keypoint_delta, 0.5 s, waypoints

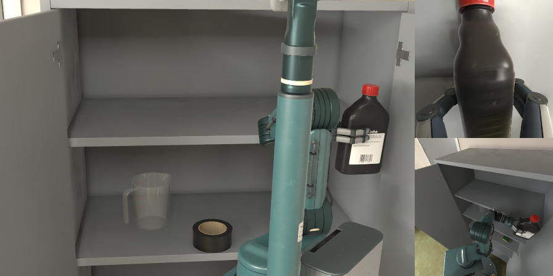R 389 406 1299, 99 0 13, 13 0 -99, 50, tips 0 -35 122, 10 30 123, -10 30 123. Camera 786, 1 32 95, 100 -2 0

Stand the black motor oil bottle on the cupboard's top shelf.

R499479500502500484498500513t500526493i500478494m500479495
